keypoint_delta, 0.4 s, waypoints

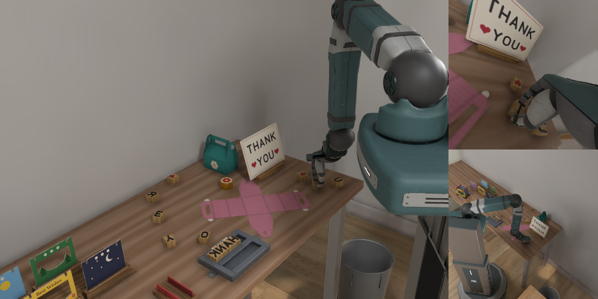R 280 784 1315, -3 100 0, -12 0 99, 16, tips 15 25 124, 15 69 125, 6 43 75. Base. Camera 811, -1 45 89, 100 3 0

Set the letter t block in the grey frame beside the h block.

R500501500496500515500500483t500505499i500494499m500500497 B500500500
